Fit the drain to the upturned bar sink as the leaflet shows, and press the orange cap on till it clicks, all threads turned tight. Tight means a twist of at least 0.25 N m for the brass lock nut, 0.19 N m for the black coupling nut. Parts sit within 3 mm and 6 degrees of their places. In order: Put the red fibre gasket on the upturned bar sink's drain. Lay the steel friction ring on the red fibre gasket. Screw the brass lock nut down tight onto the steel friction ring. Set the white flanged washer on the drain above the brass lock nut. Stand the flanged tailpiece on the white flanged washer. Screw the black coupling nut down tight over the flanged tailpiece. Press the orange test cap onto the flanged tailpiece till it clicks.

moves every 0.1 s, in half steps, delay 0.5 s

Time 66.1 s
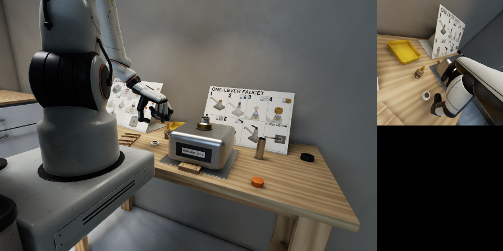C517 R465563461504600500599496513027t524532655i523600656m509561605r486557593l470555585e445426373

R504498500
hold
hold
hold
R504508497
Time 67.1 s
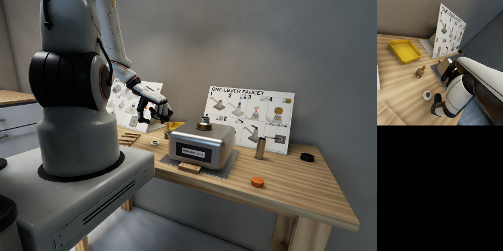C517 R465563461504600500599496513027t524532655i523600656m509561605r486557593l470555585e445426374

R503566495
R503552495
R504534497
R503522499
R504510497
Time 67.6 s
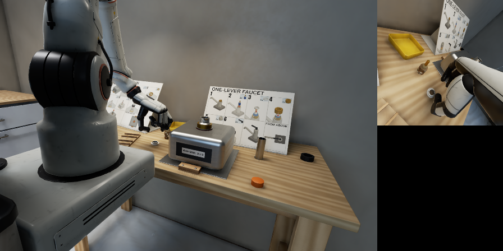C517 R465575461504600500599496513027t524532655i523600656m509561605r486557593l470555585e444430383

hold
hold
hold
Rt500505500i500497500
Rt501507500i501495500
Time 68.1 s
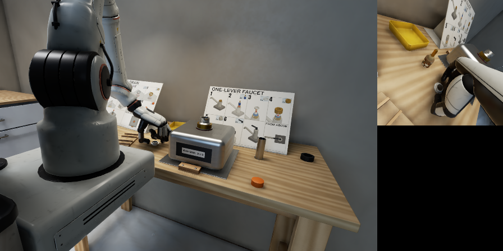C517 R465588461504600500599496513027t524532655i523600656m509561605r486557593l470555585e442436392

hold
Ri500495500
Rt500502500i500495500
hold
Rt500502500i501495500
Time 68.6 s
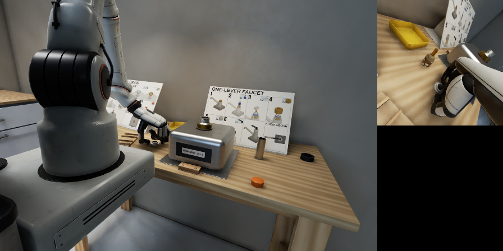C517 R465588461504600500599496513026t524534655i523599656m509561605r486557593l470555585e442436393

Rt500498500i500499500
Rt500501499i500498499m500500498r500500499l500500498
Rt500502499i500498499m500499495r500500496l501500496
Rt500504499i500496499l501501496
R504494497m500500495r500500496l501501496
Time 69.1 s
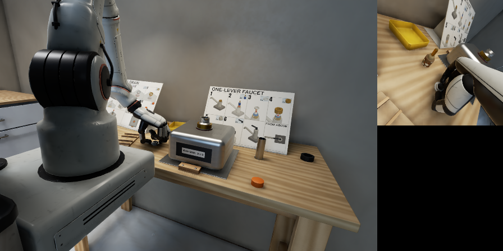C517 R465588461504600500599496513015t524540655i524592656m509561605r486557593l470555585e442436393

R505486498m500500495r500500496l501501496
R504474500i501496498m500500495r500500496
R504460500m500500496r499501496l500501497
R506444496
R510430494m500501497r499501497l500501498
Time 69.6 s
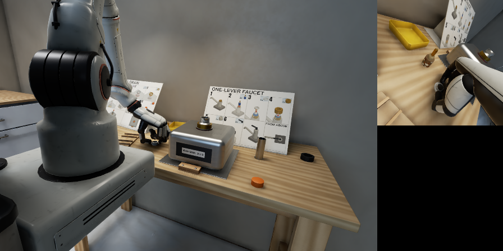C517 R465588461504600500599496513014t524540654i525591656m509561601r486557590l470556581e442436393

R520418492500502500500
R529410488m500502498r500502498l500501498
R539406484500504500500
R547406479500504500500
R555412476499506502500
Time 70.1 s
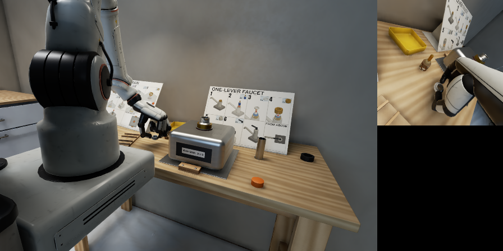C517 R465579461504600500599496513014t524540655i525590656m509561594r486558584l470557576e443431385

R560414475498506499500
R566420471498506499500
R572426469498506499500
R578430466498508499500
R582438463498508499500
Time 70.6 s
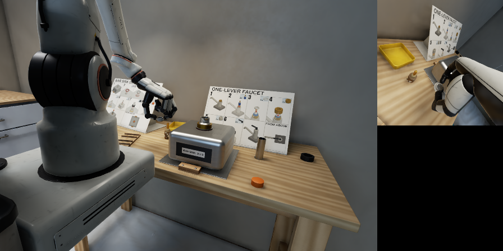C517 R472554457503600501599496511016t524540655i525590656m509563591r486559582l469559574e448423364

R587448461499508497500
R590460460499508497500
R587480461498508499500
R579500464498508499500
R565522470499506497500
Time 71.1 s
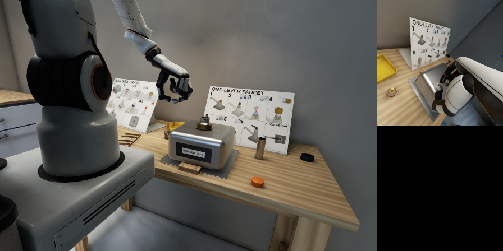C517 R489533450503600501600497505016t524540655i525590656m509563591r486559582l469559574e449421346

R551540474499506497500
R539558482
R524568488
R513564491
R507552495
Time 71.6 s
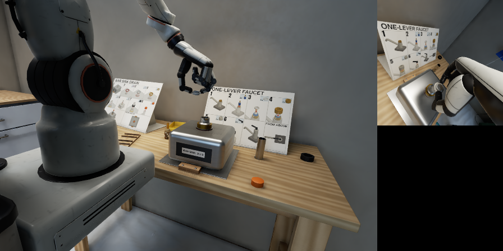C517 R511524440502600500600498498016t524540655i525590656m509563591r486559582l469559574e447421340

R505538496
R504522497
R502512496
hold
hold
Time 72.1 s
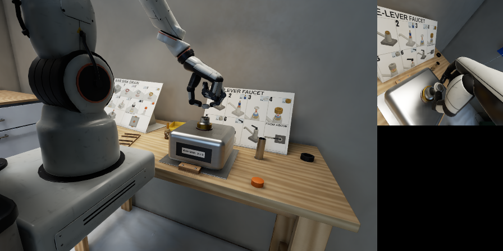C517 R519537436503600500600497496016t524540655i525590656m509563591r486559582l469559574e451421347

hold
hold
hold
R505504496
hold
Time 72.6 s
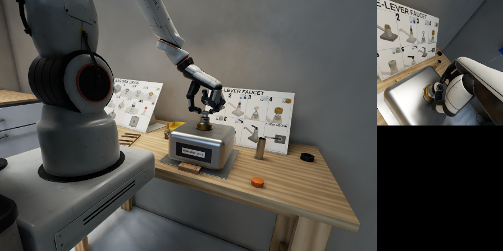C517 R519542436504600500600496496016t524540655i525590656m509563591r486559582l469559574e452421350

hold
hold
R504504497
R505506496
R505508496
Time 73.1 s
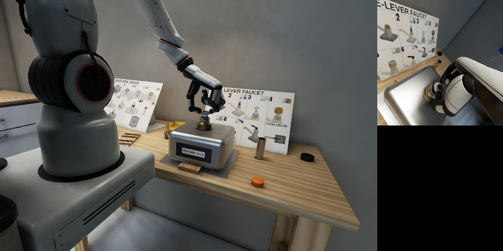C517 R519542436504600500600496496016t524540655i525590656m509563591r486559582l469559574e452421350

R505510496
R505510496
R504510497
R504510497
R504510497
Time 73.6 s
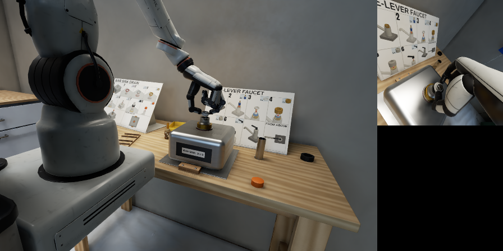C517 R519543436504600500600496496016t524540655i525590656m509563591r486559582l469559574e452421350

R504510497
R505510496
R505510496
R500500496
R502498496
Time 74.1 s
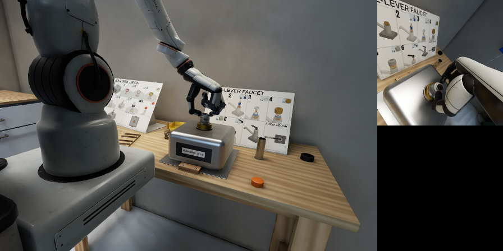C517 R520545435504600500600496496016t524540655i525590656m509563591r486559582l469559574e453421352

hold
hold
hold
hold
R506502496i500497499
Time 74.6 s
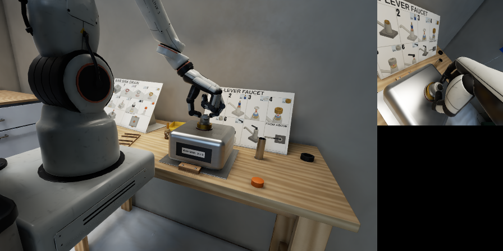C517 R519546436504600500600496496016t524540654i525590656m509563591r486559582l469559574e453421352

R506500496t500501500i500499500
Rt500499500i500501500
R504498497t500498500i500502500
R504490497t500497500i500503500
R504480497t499495500i499506500m500499504r500499503l500499502
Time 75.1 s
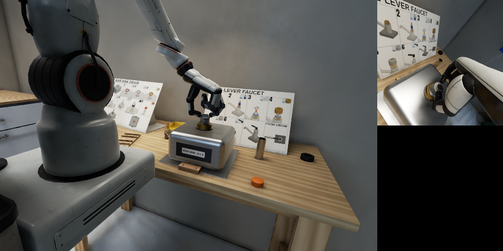C517 R519546436504600500600496496015t524540654i525590656m509563591r486559582l469559574e453421352

R504466497t499494500i499508500m500499508r500500505l500500504
R504456497m500499510r500499505l500499505
R504462497m500500508l500499505
R505476496m500500505r500500503l500499503
Rm500500503r500500503l501500502
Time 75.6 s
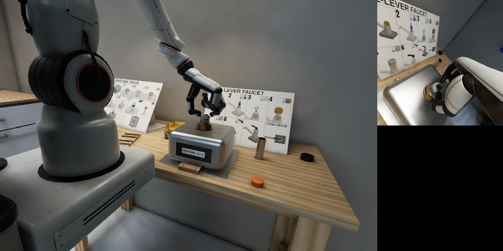C517 R520545436504600500600496496018t524538655i525593657m509563591r486559582l469559574e453421351

R504500497r500500503l501500502
R504502497r500500503l501500502
Rr500500503
Rl500499502
Rt500497505i499505507m499500506r500499502
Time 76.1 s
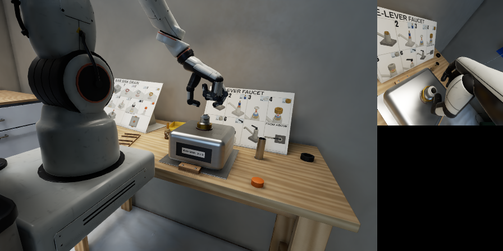C517 R519535435504600500600496496027t523532655i524600657m509562604r486558588l469557580e450421346

Rt500485517i500520518m498503528r499497519l502496509
Rt500470521i502537519m497532558r497514555l502499536
Rt499461513i504534511m498576561r496554574l496533564
Rt500471503i503522501m499571537r497588553l488582553
Rt499486499i505509499m500544509r499572519l489585519
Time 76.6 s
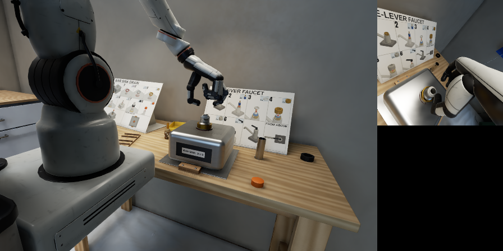C517 R520534436504600500600496496028t523532655i524600657m509562605r486558593l469557583e450421346

Rt499494499m500521500l496547495
Rm500511500r500512498l501515494
Rl501506497
R504498497t500510501i500492501m500490500r500495500l500495502
R506488496t500511501i500486501m500488500r500488500l500491505
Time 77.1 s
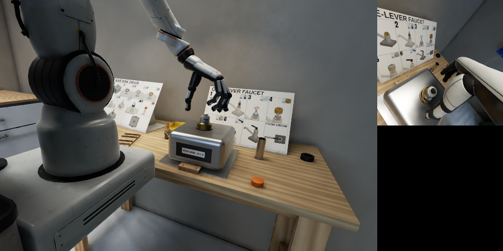C517 R520535436504600500600496496126t523490676i526645678m506629678r482611673l465593654e450421346

R515476497t499512501i500486501m500489500r500489500l500490504
R530464498t499512500i500489500m500489500r500489500l500491503
R555468499t500512500i500489500m500488500r500489500l500492503
R583488500t500511500i500490500m500488500r500489500l500489502
R603514501t500512500i500489500m500488500r500489500l500486500
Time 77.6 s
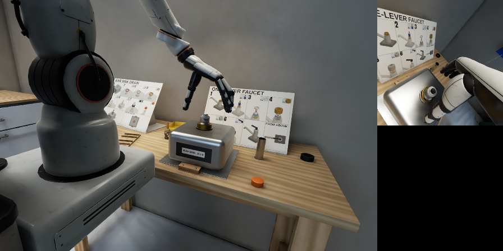C517 R520534436504600500600496496136t522488676i530645678m506646678r482647673l461641649e450421345

R615532503t500511500i500489500m500488500r500488500
R618546502t500510500i500489500m500488500r500488500l500491500
R618554502t500510500i500488500m500488500r500488500l500494500
R609558502t500509500i500490500m500489500r500488500l500494500
R602560503t500509500m500495500r500495500
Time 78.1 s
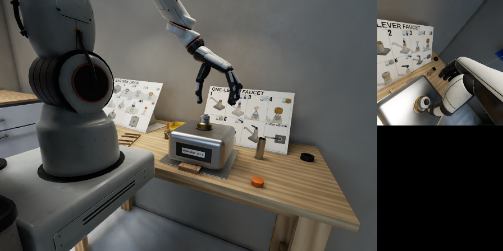C517 R530527436503600500600497496095t521508677i530623678m506625678r482627673l461624656e451421347

R593556503t500501500r500496500l500498500
R578548502t500504499i500496499m500498499
R556536500t500502500i500499500m500499500
R534526499t500503500i500498500r500499500
R516514499t500501500i500501500
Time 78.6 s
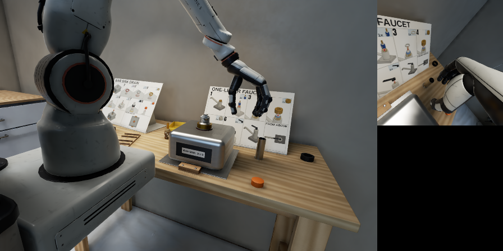C517 R562538437502600499600498496059t521525677i530605678m506605678r482607673l461608655e469425363

R507508499i500501500
hold
hold
R501502498
hold
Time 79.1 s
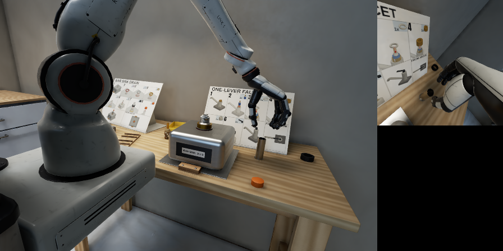C517 R580549437503600499600497496050t521530677i530601678m506602678r482603673l461606655e483432372

R501502498
R500502500
hold
R501502498
hold
hold
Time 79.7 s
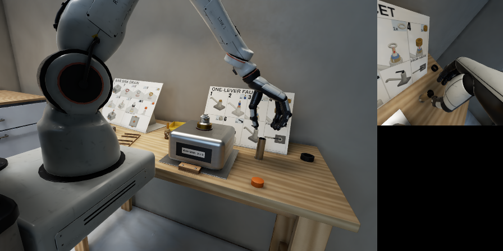C517 R581549437504600500600496496050t521531676i530602678m506602678r482603673l461606655e483433372

R503512499
R504526497
R504546497
R504562497
R501578498
R501586498
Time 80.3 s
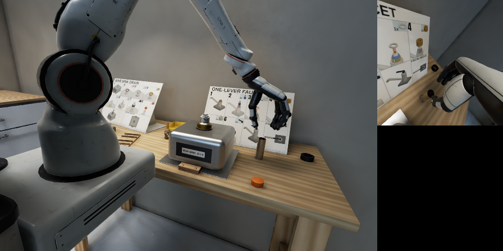C517 R581549438504600500600496496050t521531676i530602678m506602678r482603673l461606655e483433372

R499578497502500501500
R501558498
R501538498
R501526498
R501514498
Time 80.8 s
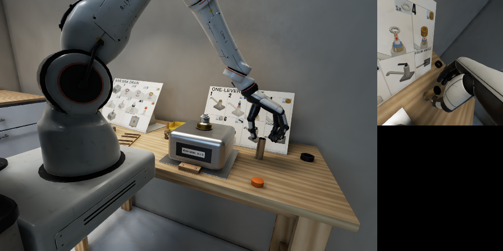C517 R581565438504600499600496496050t521531676i530602678m506602678r482603673l461606655e488437376

hold
hold
hold
R504502497t500504500i500495500m500495500r500494500l500495500
hold
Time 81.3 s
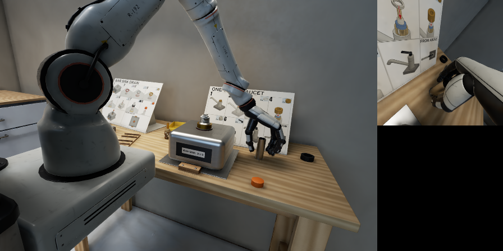C517 R581577438503600500600497496050t521531676i530602678m506602678r482603673l461606655e494443381

Rt500504500i500495500m500495500r500494500l500495500
Rt500503500i500495500m500495500r500494500l500495500
Rt500503500i500495500m500495500r500494500l500495500
Rt500503500i500495500m500495500r500494500l500495500
Rt500504500i500495500m500495500r500494500l500495500
Rt500504500i500495500m500495500r500494500l500495500
Rt500504500i500494500m500495500r500494500l500495500
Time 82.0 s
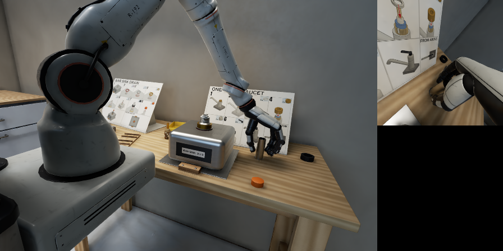C517 R581577438504600500600496496041t521535676i530597678m506597678r482597673l461601655e494443381

Rt500499500i500499500m500495500r500494500l500495500
Rm500495500r500494500l500495500
Rt500503499i500497499m500500499r500497500l500494500
Rt500510499i500494499m500500499
Rt501514497i500492498m500499499
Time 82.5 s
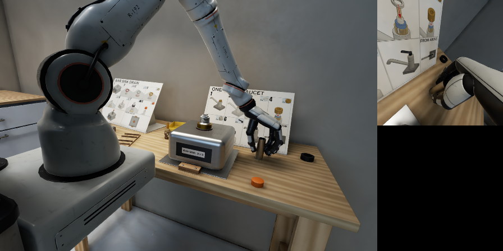C517 R581577438504600500600496496028t522540676i530589678m506589678r482587673l461592655e494443381

R501498498t501510498i500494498
R501490498t501510498i499493498m500497499
R503474499t501510498i499492498
R503456499
R496434495t501511497
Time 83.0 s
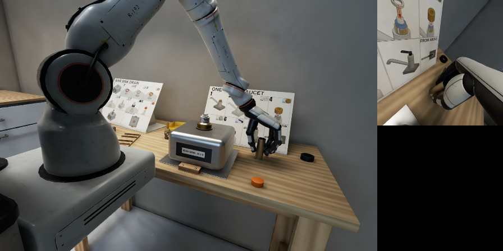C517 R581577438504600500600496496025t521540677i530587678m506586678r482580673l460584655e494443381

R484418492t502513497i500491497m500496499
R466408487499500502500t502514496i500490497m500496498
R446408482t502515496
R430410478i499490497
R420416477
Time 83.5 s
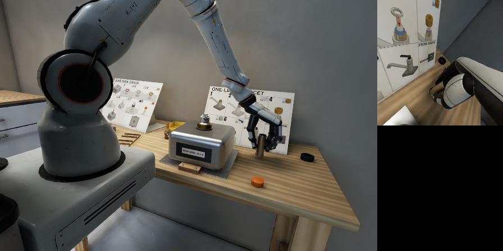C517 R581571438504600500600496496024t521541677i530587679m506586678r482580673l460583655e491440379

R413428478
R408434478
R404440482498500504500
R400444489
R400452498
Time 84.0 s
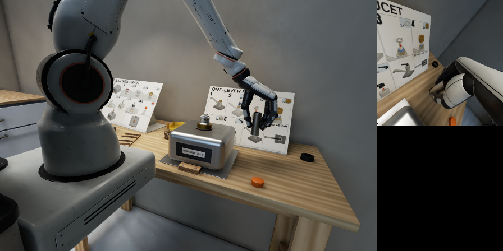C517 R569546435505600500600496495023t521542676i531587679m506586678r482580673l460583655e475428367

R404460507
R416474515
R435492523
R456514520
R476532512
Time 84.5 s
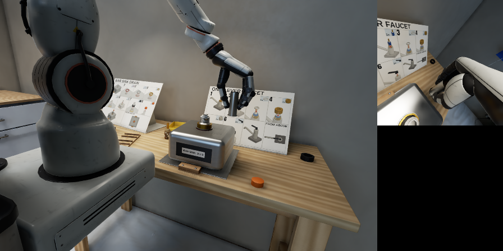C517 R542528431505600500600495495023t521542676i530587679m506586678r482580673l460583655e453421349

R491538504
R501530498
R505518496
R504508497
hold
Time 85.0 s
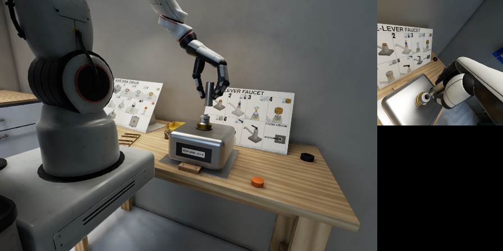C517 R521523436505600500600495495023t521542676i530587679m506586678r482580673l460583655e448421341

hold
R505502496
hold
hold
R507502495
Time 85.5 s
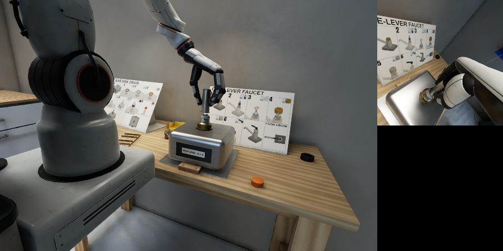C517 R519529437504600500600496495023t521542676i530587679m506586678r482580673l460583655e449421344

hold
hold
Ri499489496m500497499
hold
R505504496
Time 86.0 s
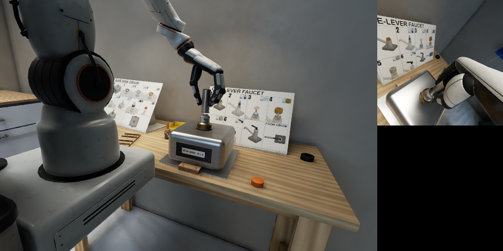C517 R519529437503600500600497495023t521542676i530587679m506586678r482580673l460583655e449421344

R505506496
R505508496
R505510496
R505510496
R504512497
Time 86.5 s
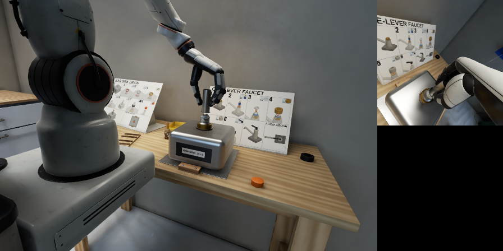C517 R519529437503600500600497495023t521542676i530587678m506586678r482580673l460583655e449421344

R504512497
R504512497
R505512496
R505512496
R505510496
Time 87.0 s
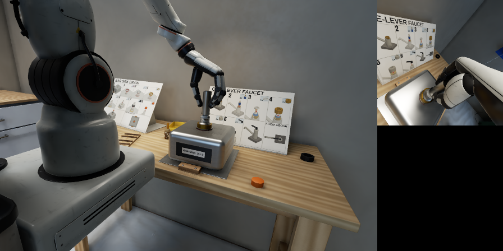C517 R520531437503600500600497495023t521542676i530587678m506586678r482580673l460583655e449421345

R504508497
R502500496500500500500
hold
hold
hold
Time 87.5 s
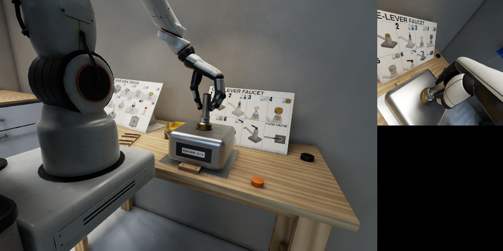C517 R520534437503600500600497495023t521542676i530587678m506586678r482580673l460583655e450421346

R505500496
hold
Rt501508498i499494498m500498499
Rt500501500i500499500m500499500
Rt500499500i500501500m500501500r500501500l500501500
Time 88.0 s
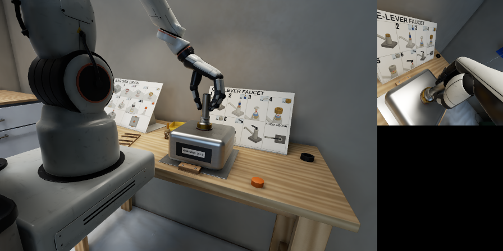C517 R519533437504600500600496495023t521542676i530587678m506585678r482580673l460583655e450421346

Rt500499500i500501500m500502500r500502500l500502500
Rt500498500i500502500m500503500r500503500l500503500
Rt500498500i500503500m500503500r500503500l500503500
R504496497t500493500i500509500m500510500r500511500l500511500
R504486497t500489500i500513500m500514500r501515499l501515500
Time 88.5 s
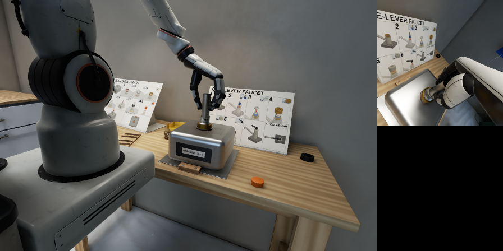C517 R520533437504600500600496495024t521541677i530587678m505586678r482580673l460583655e450421346

R504468497t500485500i500516500m500517500r500521500l500519501
R504446497t500491500r500514500l500517500
R506424496r500511500
R511406497r500505500
R522410493
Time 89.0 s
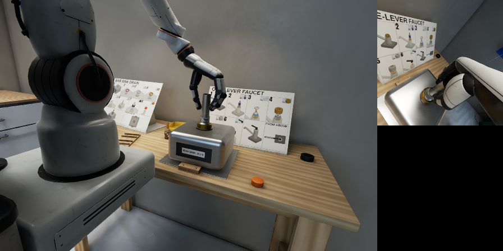C517 R520533437504600500600496495035t521536677i530593678m505592678r482586673l460589655e450421346

R539432489499498502500
R564464485499496502500
R591496484499494502500
R609522484499494502500
R618544484499494502500
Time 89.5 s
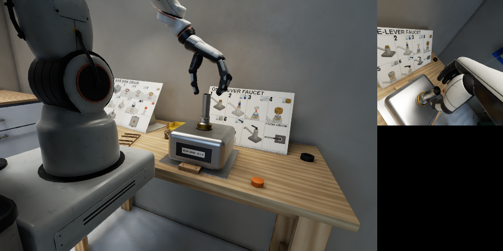C517 R520515437504600500600496495064t521523677i530609678m505609678r482609673l461612655e446421339

R621556488500494500500
R619562491501496498500
R617564495502496496500
R614566500502496496500
R613568504501496498500
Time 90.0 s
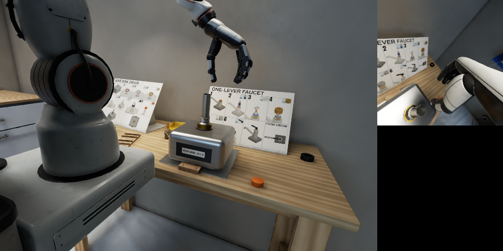C517 R538507434503600500600497499064t521523677i530609678m505609678r482610673l461612655e448421343

R612568505499496497500
R614568506500496496500
R614568509502496496500
R612566510501496498500
R614568513501496498500
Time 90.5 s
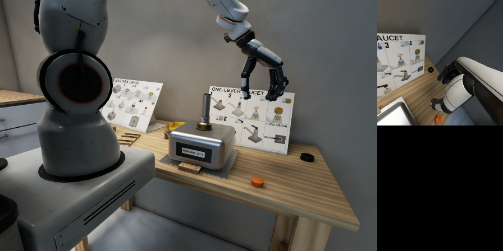C517 R571522432502600500600498504064t521523677i530609678m505609678r482610673l461612655e467424358

R613568515502496496500
R611566516502496496500
R603558514502496496500
R586550512
R565538509
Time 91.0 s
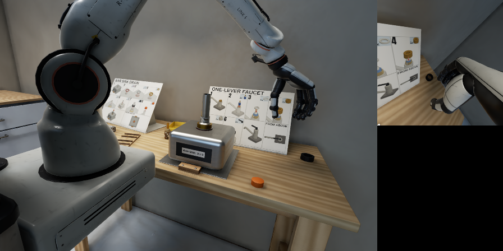C517 R601539434501600499600499508064t521523677i530609678m505609678r482610673l461612655e493437370

R544526507503500495500
R525514504
R511508501
R504504500
hold
